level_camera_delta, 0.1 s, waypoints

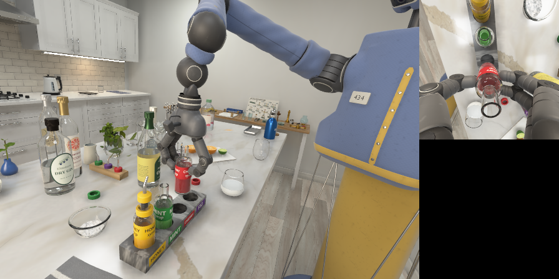R -51 264 544, -3 100 2, -82 -4 57, 37, tips 0 -33 159, 15 26 160, -15 27 160. Base. Camera 423, 3 29 96, 100 -9 0

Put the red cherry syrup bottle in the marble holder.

R501513499499500498486t500517492i500484493m500485493 B500500500
